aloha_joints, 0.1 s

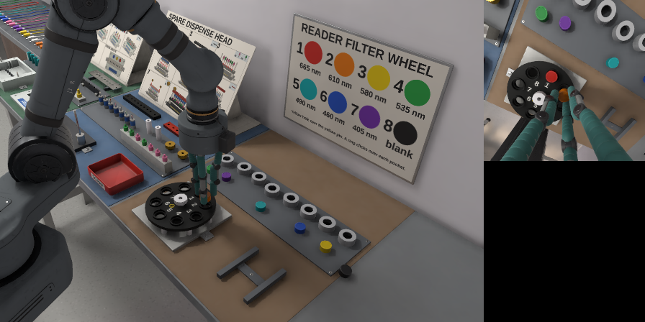R joints -6 47 18 121 -12 48 74, 446 -179 73, 1 0 -100, 79 -62 1, 23. Torso joints 730. Base. Camera -197 -570 705, 73 35 -59, 44 -90 3
[-0.113, 0.828, 0.306, 2.114, -0.205, 0.832, 1.295, 0.18, 0.730, 0.000, 0.000, 0.000]

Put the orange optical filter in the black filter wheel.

[-0.118, 0.836, 0.336, 2.126, -0.191, 0.783, 1.306, 0.11, 0.730, 0.000, 0.000, 0.000]
